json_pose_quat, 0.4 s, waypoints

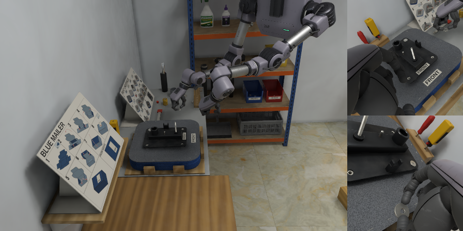R 530 -352 164, 0 0 -100, 99 -12 0, 8, tips 15 29 109, 22 60 109, 5 44 64, -12 42 57, -28 39 52. L 627 24 340, -32 -5 -95, -44 89 10, 20, tips 16 -22 108, 23 -71 110, 5 -43 74, -11 -40 66, -27 -38 60. Base. Camera 1565 944 1143, -52 -68 -52, -76 64 -7
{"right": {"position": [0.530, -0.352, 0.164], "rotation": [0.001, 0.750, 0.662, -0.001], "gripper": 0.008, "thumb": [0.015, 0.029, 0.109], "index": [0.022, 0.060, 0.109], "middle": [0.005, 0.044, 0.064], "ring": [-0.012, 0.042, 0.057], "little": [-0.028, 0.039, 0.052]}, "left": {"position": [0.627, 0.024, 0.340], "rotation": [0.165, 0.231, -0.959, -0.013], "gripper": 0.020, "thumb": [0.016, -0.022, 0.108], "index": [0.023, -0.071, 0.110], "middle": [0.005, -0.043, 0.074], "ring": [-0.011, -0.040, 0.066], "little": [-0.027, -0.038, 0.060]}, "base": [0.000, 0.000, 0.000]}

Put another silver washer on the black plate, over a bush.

{"right": {"position": [0.529, -0.355, 0.165], "rotation": [0.001, 0.750, 0.662, 0.000], "gripper": 0.000, "thumb": [0.016, 0.033, 0.107], "index": [0.022, 0.056, 0.107], "middle": [0.005, 0.045, 0.064], "ring": [-0.011, 0.041, 0.058], "little": [-0.027, 0.039, 0.052]}, "left": {"position": [0.627, 0.022, 0.340], "index": [0.023, -0.070, 0.109], "middle": [0.005, -0.043, 0.075], "little": [-0.027, -0.037, 0.059]}, "base": [0.001, 0.015, 0.038]}
